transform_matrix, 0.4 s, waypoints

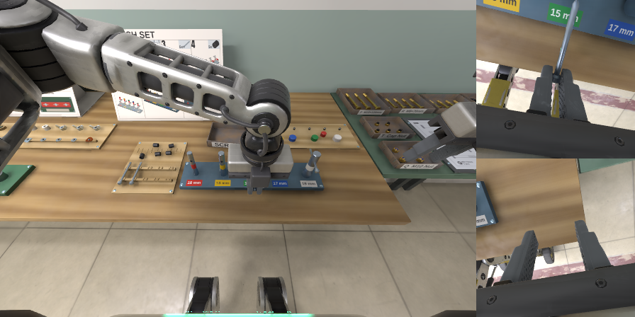R 347 -378 165, 21 0 -98, -1 -100 0, 44. L 318 -38 84, 0 0 -100, -1 -100 0, 9. Base. Head 0 50. Camera 117 0 428, 64 0 -77, 0 -100 0
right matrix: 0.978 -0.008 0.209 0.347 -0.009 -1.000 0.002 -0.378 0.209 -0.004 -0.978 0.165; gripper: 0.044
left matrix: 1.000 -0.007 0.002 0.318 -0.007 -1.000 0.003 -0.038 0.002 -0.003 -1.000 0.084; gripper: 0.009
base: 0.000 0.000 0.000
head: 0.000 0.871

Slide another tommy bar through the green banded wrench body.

left matrix: 1.000 -0.007 0.002 0.329 -0.007 -1.000 0.003 -0.037 0.002 -0.003 -1.000 0.084; gripper: 0.000
